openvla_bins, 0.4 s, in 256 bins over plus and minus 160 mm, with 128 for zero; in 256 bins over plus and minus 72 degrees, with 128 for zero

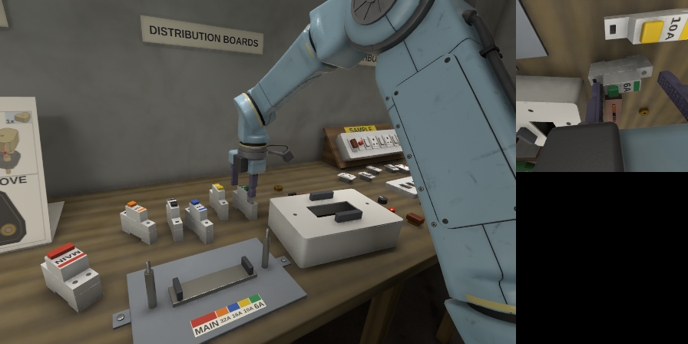R -17 47 617, -6 94 34, -58 -31 75, 72. Camera 333, 6 -93 -35

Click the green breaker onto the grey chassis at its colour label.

128 134 131 128 129 128 255
